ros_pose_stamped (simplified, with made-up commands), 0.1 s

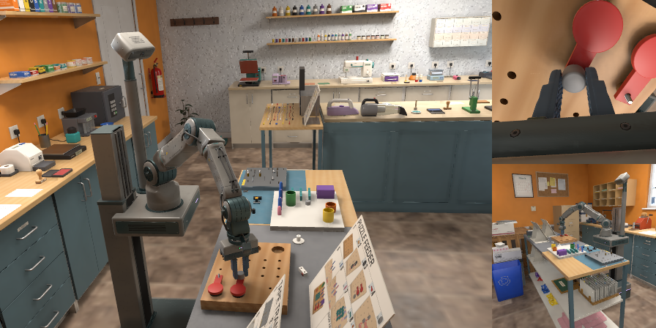R 447 -479 73, 0 0 -100, -89 -46 0, 24. Base. Camera 593 -1512 814, -10 94 -34, 99 9 -4
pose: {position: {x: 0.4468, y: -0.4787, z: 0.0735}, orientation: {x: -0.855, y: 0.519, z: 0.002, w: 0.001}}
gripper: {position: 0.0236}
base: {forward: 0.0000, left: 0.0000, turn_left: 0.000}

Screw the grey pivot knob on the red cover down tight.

pose: {position: {x: 0.4468, y: -0.4773, z: 0.0734}, orientation: {x: -0.708, y: 0.707, z: 0.004, w: -0.003}}
gripper: {position: 0.0138}
base: {forward: 0.0000, left: 0.0000, turn_left: 0.001}
